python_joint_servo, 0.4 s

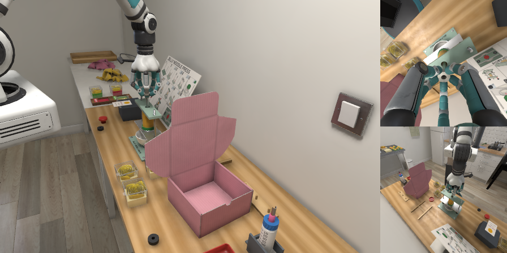R joints -14 31 107 0 43 31, 559 124 245, -1 0 -100, 95 -30 -1, 22, tips 0 -19 145, 17 -6 145, 11 16 145, -11 15 145, -17 -5 146. Torso joints 822. Base. Camera 1 -688 606, 62 63 -46, 72 -69 3
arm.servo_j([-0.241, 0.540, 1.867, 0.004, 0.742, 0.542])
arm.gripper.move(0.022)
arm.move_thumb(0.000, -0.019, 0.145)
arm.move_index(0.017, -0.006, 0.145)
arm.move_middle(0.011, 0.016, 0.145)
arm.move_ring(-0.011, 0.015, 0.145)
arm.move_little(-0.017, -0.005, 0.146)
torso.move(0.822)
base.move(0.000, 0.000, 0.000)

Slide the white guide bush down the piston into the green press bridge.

arm.servo_j([-0.241, 0.563, 1.868, 0.004, 0.718, 0.543])
arm.gripper.move(0.006)
arm.move_thumb(0.000, -0.006, 0.138)
arm.move_index(0.002, -0.001, 0.136)
arm.move_middle(0.003, 0.001, 0.135)
arm.move_ring(-0.004, 0.001, 0.137)
arm.move_little(-0.003, 0.001, 0.137)
